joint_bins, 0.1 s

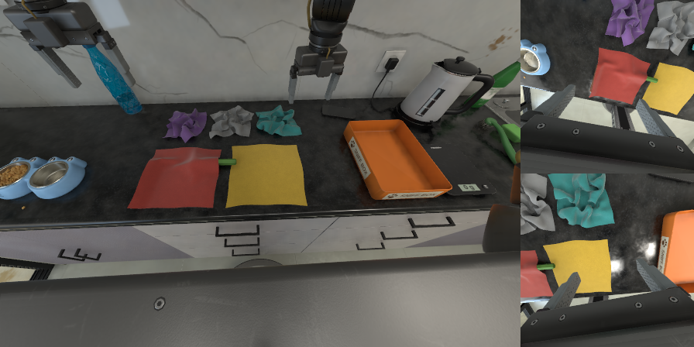R joints 128 13 -125 84 -70 39 150, 578 -173 225, 0 0 -100, 11 -99 0, 101. L joints 145 27 -136 90 -77 47 138, 525 326 315, 0 0 -100, 0 -100 0, 110. Torso joints 684. Base. Head -3 56. Camera 121 -4 518, 56 -3 -83, -5 -100 0

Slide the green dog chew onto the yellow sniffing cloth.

126 124 130 130 131 126 122 220 128 128 128 128 128 128 128 255 128 128 128 128 128 128
